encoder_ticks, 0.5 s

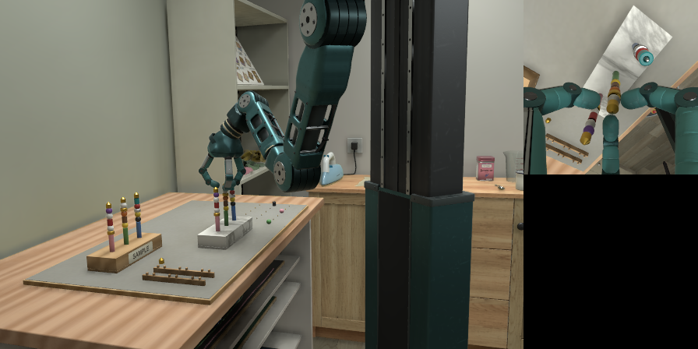R joints 85 19 111 32 -96 145, 184 -420 148, 7 -5 -100, -80 59 -9, 26, tips 0 -21 136, 18 10 136, -18 10 136. Torso joints 763. Base. Camera 576 883 405, -36 -92 -16, -93 36 -3
3016,2269,3316,2415,952,3699,26,0,-21,136,18,10,136,-18,10,136,763,0,0,2048

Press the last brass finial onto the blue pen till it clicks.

3008,2251,3445,2421,862,3764,26,0,-21,136,18,10,136,-18,11,136,763,0,0,2048
